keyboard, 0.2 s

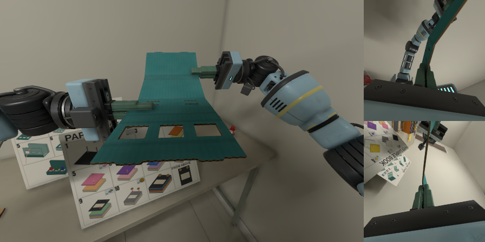R 40 81 429, -100 0 -6, 3 -82 -57, 2. L -67 114 238, 100 0 4, -1 -100 10, 2. Base. Head -3 30. Camera 504, 0 51 86, 100 0 0

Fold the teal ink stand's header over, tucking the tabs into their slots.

R> d1 f3 s2 i9 j1 x2 L> r10 w2 k12 x2
